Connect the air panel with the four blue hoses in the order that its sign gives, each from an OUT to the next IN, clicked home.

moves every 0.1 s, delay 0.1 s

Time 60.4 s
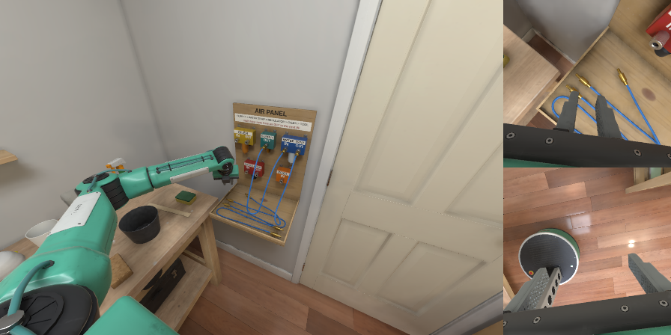C531 R636595253501600500590500456110e621493174 L473632424496590544599500511024e398582348 E526532

L506540527499488500500
L516535520499487499500
L527530512499487499500
L537523504499487499500
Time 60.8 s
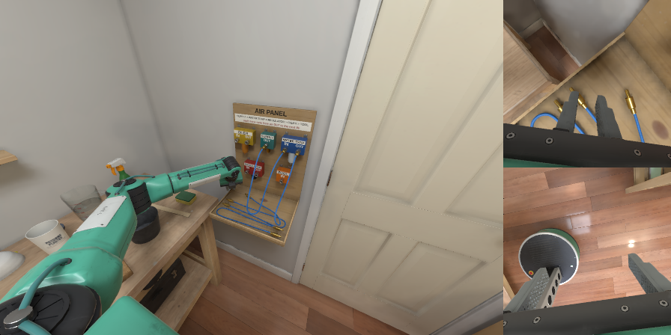C531 R636595253501600500590500456110e621493173 L475650435488590541596500528024e412590352 E526532

L545518498499487499500e553510512
L544513495499488500500
L538508496499490500500
L527506497500493499500
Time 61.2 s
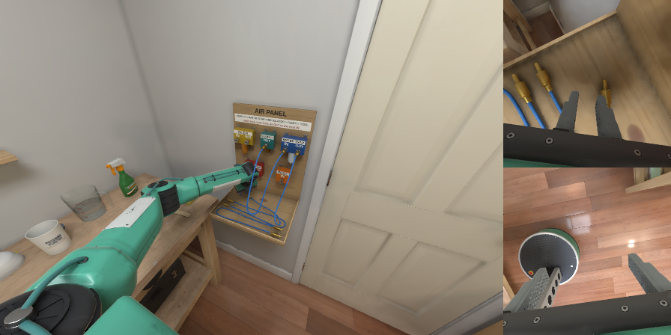C531 R636595253501600500590500456110e621493173 L492659436481591536589500546024e432595356 E526532

L516503498500496499500
L507501498500498500500
L503499499500499500500
hold
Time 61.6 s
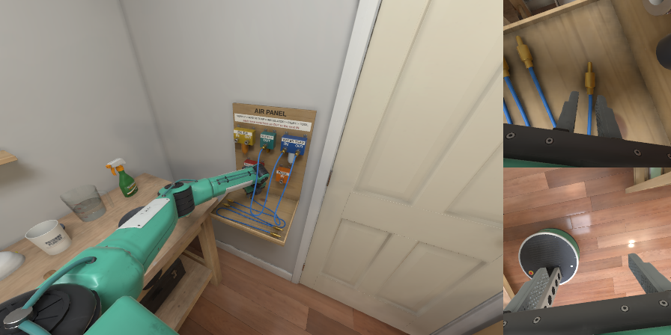C531 R636595253501600500590500456110e621493173 L501661435479592534585500553024e442596357 E526532

hold
hold
hold
L498504501
L497509503
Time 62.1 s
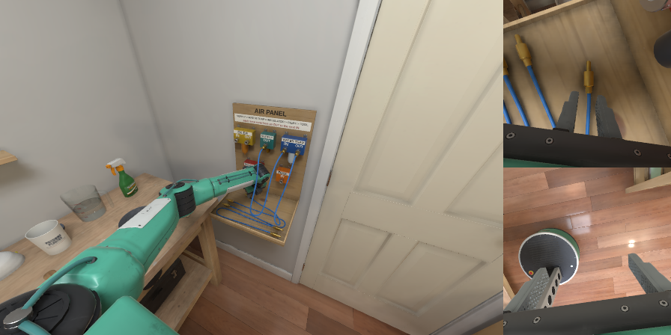C531 R636595253501600500590500456110e621493173 L501661435479592534585500553024e442596357 E526532

L498513504
L498514504
L499512502501500500500
L498508500
